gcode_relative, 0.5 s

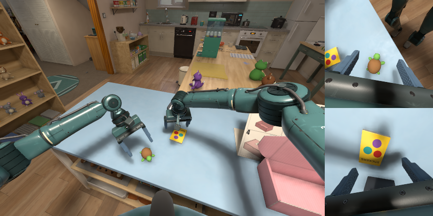R 594 -76 78, 25 -1 -97, -7 100 -3, 102. L 432 91 125, -29 -46 -84, -51 82 -26, 88. Base. Head 0 39. Camera 115 0 583, 78 0 -63, 0 -100 0

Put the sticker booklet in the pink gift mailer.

T1 G91 G1 X-11.6 Y-6.3 Z-9.9 A1.4 B13.2 C-25.2 S102.0
T2 G91 G1 X27.7 Y-6.6 Z-48.8 A23.9 B-14.3 C-5.2 S88.0
